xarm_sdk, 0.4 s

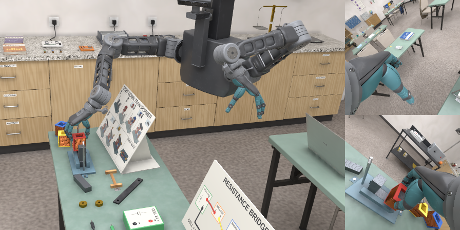R 669 -189 121, -3 -7 -100, 93 -36 0, 51, tips 16 10 124, 21 76 125, 4 75 125, -12 75 122. L 407 497 433, 14 1 -99, 65 -76 8, 96, tips 15 12 123, 21 -106 124, 4 -106 125, -13 -107 122. Base. Camera 1577 1242 1024, -66 -62 -42, -71 70 8
right.set_servo_cartesian([669.1, -189.2, 120.7, -180.0, 4.3, 69.2])
right.set_gripper_position(450)
right.move_thumb(15.6, 9.9, 124.4)
right.move_index(20.9, 75.9, 125.5)
right.move_middle(3.9, 75.5, 125.2)
right.move_ring(-12.1, 74.8, 121.7)
left.set_servo_cartesian([407.4, 497.1, 432.8, 175.2, -6.6, 41.3])
left.set_gripper_position(850)
left.move_thumb(15.0, 12.0, 123.1)
left.move_index(21.1, -105.7, 124.2)
left.move_middle(4.0, -106.2, 125.3)
left.move_ring(-12.6, -106.9, 121.6)
base.move(0.0, 0.0, 0.0)

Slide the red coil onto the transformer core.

right.set_servo_cartesian([670.0, -189.8, 105.7, -180.1, 4.3, 69.2])
right.set_gripper_position(321)
right.move_thumb(14.6, 46.9, 116.4)
right.move_index(20.1, 55.2, 121.1)
right.move_middle(4.0, 64.5, 122.8)
right.move_ring(-11.7, 69.1, 120.7)
left.set_servo_cartesian([407.6, 497.0, 432.8, 175.2, -6.6, 41.3])
